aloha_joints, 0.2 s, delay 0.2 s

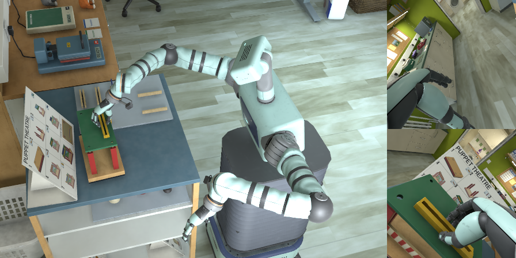R joints 102 53 -71 76 94 -81 68, 691 -159 204, 2 0 -100, 100 8 2, 17, tips 14 26 104, 18 55 106, 4 55 105. L joints 130 113 -109 127 -132 86 -137, 462 402 203, 0 0 -100, -91 -42 0, 81, tips 13 10 103, 18 -89 104, 3 -90 105. Torso joints 169. Base. Camera 721 1164 1525, -20 -66 -72, -96 27 3
[2.272, 1.971, -1.902, 2.223, -2.307, 1.499, -2.395, 1.00, 0.013, 0.010, 0.103, 0.018, -0.089, 0.104, 0.003, -0.090, 0.105, 1.784, 0.932, -1.234, 1.330, 1.646, -1.407, 1.183, 0.21, 0.014, 0.026, 0.104, 0.018, 0.055, 0.106, 0.004, 0.055, 0.105, 0.169, 0.000, 0.000, 0.000]

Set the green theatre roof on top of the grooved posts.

[2.272, 1.971, -1.902, 2.223, -2.307, 1.499, -2.396, 1.00, 0.013, 0.010, 0.103, 0.018, -0.089, 0.104, 0.003, -0.090, 0.105, 1.773, 0.931, -1.237, 1.337, 1.630, -1.397, 1.187, 0.03, 0.015, 0.044, 0.098, 0.017, 0.044, 0.102, 0.004, 0.048, 0.102, 0.169, 0.000, 0.000, 0.000]
